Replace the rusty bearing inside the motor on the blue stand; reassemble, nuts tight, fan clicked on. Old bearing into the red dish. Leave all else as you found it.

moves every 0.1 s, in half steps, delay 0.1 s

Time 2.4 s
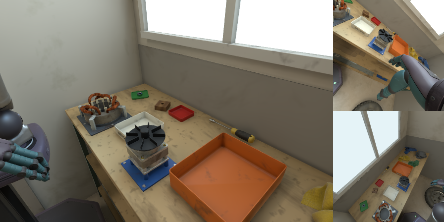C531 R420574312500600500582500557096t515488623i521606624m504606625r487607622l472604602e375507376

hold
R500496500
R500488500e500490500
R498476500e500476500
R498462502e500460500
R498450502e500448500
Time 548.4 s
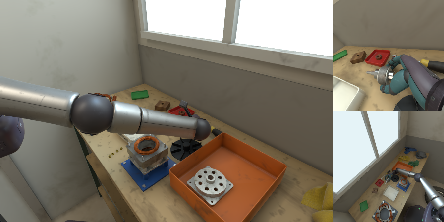C531 R513627430444564553569500572055t515510625i524581626m506578626r490543556l478542551e452558348

Rt500490500i500513500m501516499r500499504l500498505
Rt499495500i500506500m500509500r500498507l500499504
R498498499t500501500i500498500m500501500l501499506
Rt500502500m500498500r500499505
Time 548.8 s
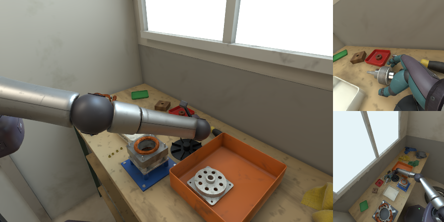C531 R513627431444564553569500572080t515499624i524594626m506594625r490541562l478540555e452558348

R498496499497500497500r500500502l501499504
R497492503485500484500r500500502l500500502
R492484507468500468500
R488476512448500446500
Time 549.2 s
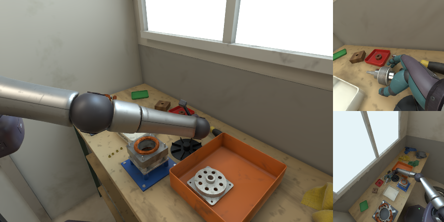C531 R513627431446567551569500572077t515501624i524592625m506593625r490540566l479539559e453556347

R483470514431500429500
R479472512426500422500
R478478510426500420500
R481484509432500427500
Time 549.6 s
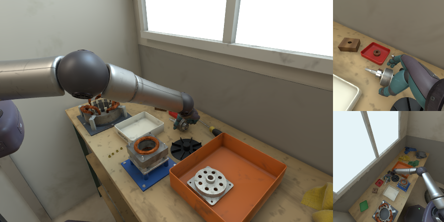C531 R512625432474594523569502572077t515501624i524592625m506593625r490540566l478539559e455532346

R484488506440498433500
R489490506446498440500
R492492507451500445500
R493494510452500447500
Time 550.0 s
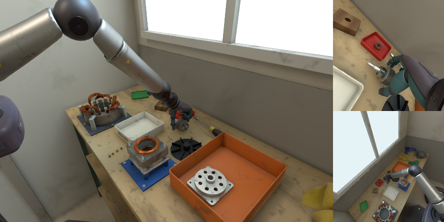C531 R510625432507599492569501572077t515501624i524592625m506593625r490540566l478539559e447507374

R495498511452500447500
R494498513451500445500
R493500515451500445500
R494500517452498445500
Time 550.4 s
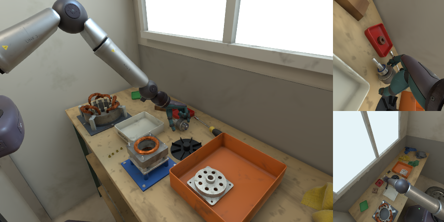C531 R510626431531589468570501571077t515501624i524592625m506593625r490540566l478539559e426507411

R495498520460498453500
R496496518
R496498514486498483500
hold
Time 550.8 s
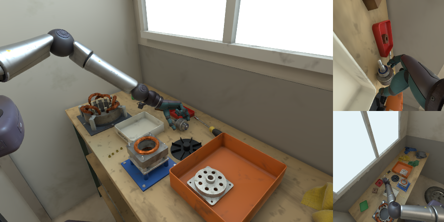C531 R510625433549573452570500572077t515501624i524592625m506593625r490540566l478539559e399530434

hold
hold
hold
R497502497t500505500i500495500m500495500
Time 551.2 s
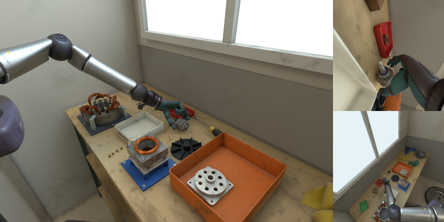C531 R510625433551571451569500572077t515501624i524592625m506593625r490540566l478539559e395535436

R497504497
R498506495498500499500t500505500i500495500m500495500
R498506495t500505500i500495500m500495500
Rt500505500i500495500m500495500
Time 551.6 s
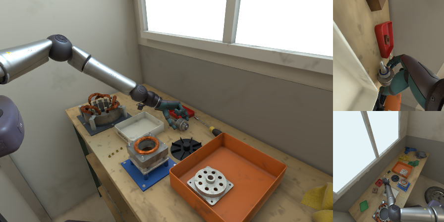C531 R510626433551571451569500572067t515506624i524587625m506587625r490540566l478539559e395535436

R499502497t500505500i500495500m500495500
Rt500505500i500495500m500495500
Rt500505500i500495500m500495500
Rt500504500i500501500m500501500
